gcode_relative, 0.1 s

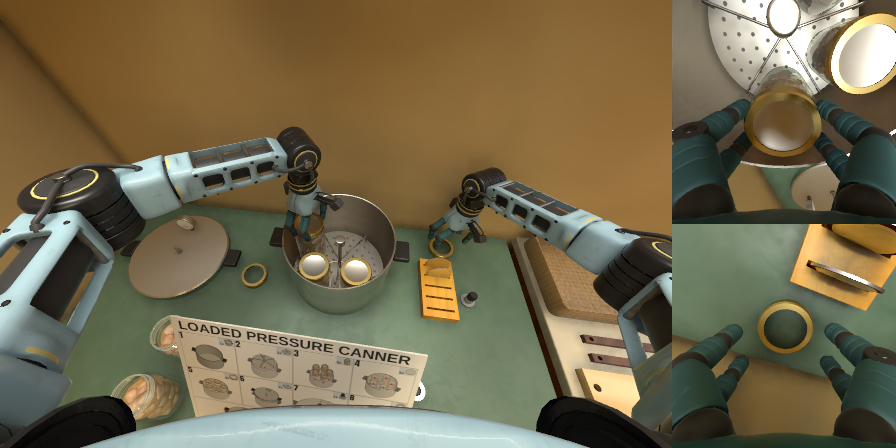R 537 -338 68, 0 0 -100, -21 98 0, 76, tips 18 -46 131, 19 46 131, -19 46 131, -19 -46 131. L 505 69 182, 0 0 -100, -90 44 0, 59, tips 19 37 130, 19 -38 131, -19 -39 131, -19 37 131. Base. Head 0 53. Camera 130 -1 682, 60 0 -80, 0 -100 0

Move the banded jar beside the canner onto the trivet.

T1 G91 G1 X0.0 Y0.0 Z0.0 A0.0 B0.0 C0.0 S76.1
T2 G91 G1 X1.0 Y0.2 Z-7.1 A0.0 B0.0 C0.0 S43.7
